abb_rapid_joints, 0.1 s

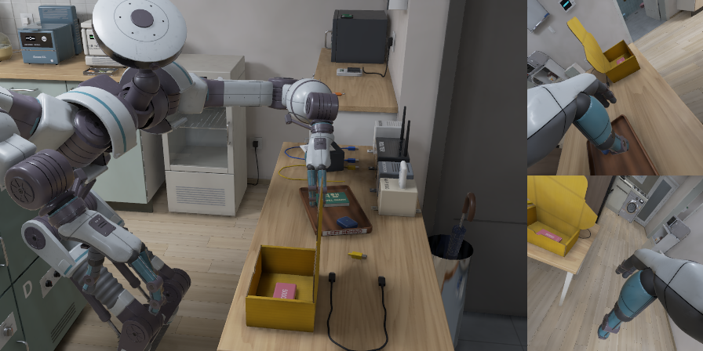R joints 74 135 -55 126 119 -30 -5, 430 -602 213, 0 0 -100, 100 0 0, 119, tips 21 -14 152, 30 130 154, 6 130 155. L joints 107 55 -69 120 91 -64 -11, 626 92 118, 0 -1 -100, -29 96 -1, 88, tips 22 -4 153, 30 -112 155, 6 -112 154. Torso joints 330. Base. Camera 931 -1297 820, -29 86 -42, 95 31 0
T_ROB_R: MoveAbsJ [73.9,134.9,-55.2,126.4,118.6,-30.4,-5.4], vmax, fine, tool0;
T_ROB_R: g_MoveTo 119.0;
T_ROB_R: Set_thumb [21.3,-13.5,151.9];
T_ROB_R: Set_index [30.0,129.6,153.6];
T_ROB_R: Set_middle [5.7,130.2,154.5];
T_ROB_L: MoveAbsJ [106.7,54.6,-68.7,120.2,91.5,-64.1,-10.6], vmax, fine, tool0;
T_ROB_L: g_MoveTo 87.9;
T_ROB_L: Set_thumb [21.6,-3.6,153.1];
T_ROB_L: Set_index [29.8,-111.9,154.7];
T_ROB_L: Set_middle [5.7,-111.9,154.5];
Set_torso [329.5];
Set_base [0.0,0.0,0.0];

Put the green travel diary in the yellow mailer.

T_ROB_R: MoveAbsJ [73.7,135.0,-55.1,126.5,118.5,-30.4,-5.3], vmax, fine, tool0;
T_ROB_L: MoveAbsJ [105.3,60.8,-68.1,119.5,95.3,-63.1,-17.0], vmax, fine, tool0;
T_ROB_L: g_MoveTo 88.2;
T_ROB_L: Set_thumb [21.6,-4.1,152.9];
T_ROB_L: Set_index [29.8,-111.7,154.7];
T_ROB_L: Set_middle [5.7,-111.7,154.5];
Set_base [0.0,0.3,0.0];
